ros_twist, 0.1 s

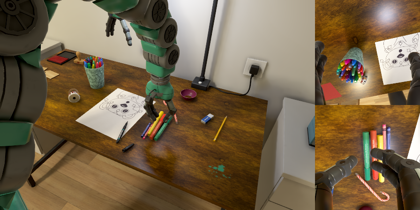R 603 -50 94, 0 0 -100, -35 94 0, 20, tips 0 -24 146, 12 13 147, -12 13 147. L 740 352 230, 0 0 -100, 0 -100 0, 126, tips 0 75 145, 12 -74 147, -12 -74 147. Camera 184 -455 598, 56 56 -61, 72 -70 2

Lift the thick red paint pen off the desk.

right_twist: {linear: {x: -0.005, y: 0.058, z: -0.060}, angular: {x: 0.03, y: 0.01, z: 0.11}}
right_gripper: {position: 0.009}
right_thumb: {thumb_x: 0.000, thumb_y: 0.000, thumb_z: 0.000}
right_index: {index_x: 0.000, index_y: 0.000, index_z: 0.000}
right_middle: {middle_x: 0.000, middle_y: 0.000, middle_z: 0.000}
left_twist: {linear: {x: 0.000, y: 0.000, z: 0.000}, angular: {x: 0.00, y: 0.00, z: 0.00}}
left_gripper: {position: 0.126}
left_thumb: {thumb_x: 0.000, thumb_y: 0.000, thumb_z: 0.000}
left_index: {index_x: 0.000, index_y: 0.000, index_z: 0.000}
left_middle: {middle_x: 0.000, middle_y: 0.000, middle_z: 0.000}
